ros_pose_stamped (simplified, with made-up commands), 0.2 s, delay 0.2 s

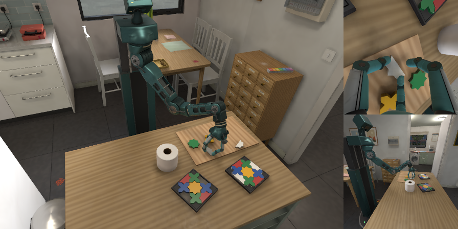R 553 227 35, 10 -47 -88, -75 -62 25, 46, tips 0 -35 152, 20 12 149, -31 18 152. Base. Camera 1186 -248 908, -72 29 -64, 35 94 3
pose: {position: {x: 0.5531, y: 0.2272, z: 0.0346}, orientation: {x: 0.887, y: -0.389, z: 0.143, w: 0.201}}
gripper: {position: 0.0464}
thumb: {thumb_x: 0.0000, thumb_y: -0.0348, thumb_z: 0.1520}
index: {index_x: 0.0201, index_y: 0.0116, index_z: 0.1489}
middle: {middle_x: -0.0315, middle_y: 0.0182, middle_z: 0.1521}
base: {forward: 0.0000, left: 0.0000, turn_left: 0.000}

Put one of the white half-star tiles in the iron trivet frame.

pose: {position: {x: 0.5676, y: 0.2116, z: 0.0657}, orientation: {x: 0.890, y: -0.383, z: 0.145, w: 0.201}}
gripper: {position: 0.0314}
thumb: {thumb_x: 0.0000, thumb_y: -0.0251, thumb_z: 0.1493}
index: {index_x: 0.0196, index_y: 0.0108, index_z: 0.1487}
middle: {middle_x: -0.0196, middle_y: 0.0113, middle_z: 0.1486}
